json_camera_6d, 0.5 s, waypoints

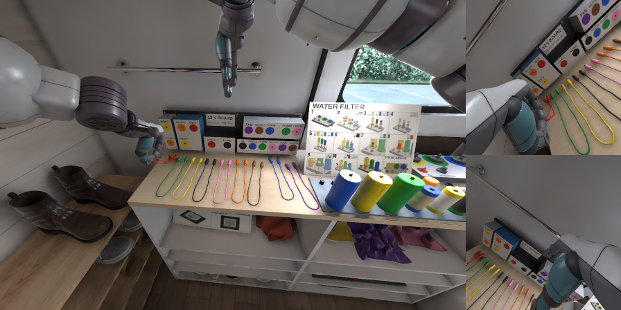R -12 -208 461, 0 81 58, 0 -58 81, 119, tips 21 -14 152, 30 130 154, 6 130 155. L -278 8 542, -20 78 59, -8 59 -80, 0, tips 24 -43 132, 29 -60 134, 9 -55 78. Base. Head 0 35. Camera 454, 0 -81 -58
{"right": {"position": [-0.012, -0.208, 0.461], "rotation": [-1.000, 0.001, -0.001, -0.001, -0.580, 0.815], "gripper": 0.119, "thumb": [0.021, -0.014, 0.152], "index": [0.030, 0.130, 0.154], "middle": [0.006, 0.130, 0.155]}, "left": {"position": [-0.278, 0.008, 0.542], "rotation": [0.976, 0.212, 0.055, -0.082, 0.589, -0.804], "gripper": 0.000, "thumb": [0.024, -0.043, 0.132], "index": [0.029, -0.060, 0.134], "middle": [0.009, -0.055, 0.078]}, "base": [0.000, 0.000, 0.000], "head": [-0.002, 0.619]}

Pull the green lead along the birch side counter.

{"right": {"position": [-0.013, -0.208, 0.461], "rotation": [-1.000, 0.001, -0.001, -0.001, -0.580, 0.815], "gripper": 0.119, "thumb": [0.021, -0.014, 0.152], "index": [0.030, 0.130, 0.154], "middle": [0.006, 0.130, 0.155]}, "left": {"position": [-0.292, -0.119, 0.570], "rotation": [0.977, 0.202, 0.064, -0.089, 0.668, -0.739], "gripper": 0.000, "thumb": [0.025, -0.050, 0.130], "index": [0.030, -0.052, 0.129], "middle": [0.009, -0.055, 0.078]}, "base": [0.000, 0.000, 0.000], "head": [-0.001, 0.620]}
